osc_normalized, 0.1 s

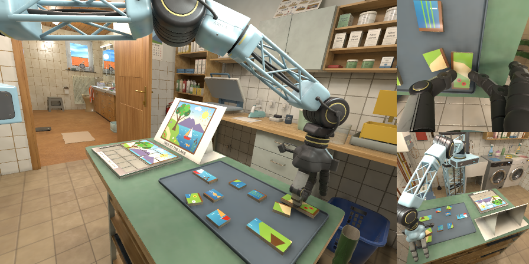R 645 -696 42, -1 0 -100, 94 -34 -1, 24, tips 0 -25 176, 30 105 172, 0 22 178, -30 106 172. Base. Camera 29 -651 363, 84 48 -26, 51 -86 8

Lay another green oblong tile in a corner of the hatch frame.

[-0.009, 0.049, 0.024, 0.001, -0.001, -0.028, 0.89, 0.000, 0.000, 0.000, 0.000, -0.023, 0.005, 0.000, 0.000, 0.000, 0.000, 0.012, -0.010, 0.000, 0.000, 0.000]
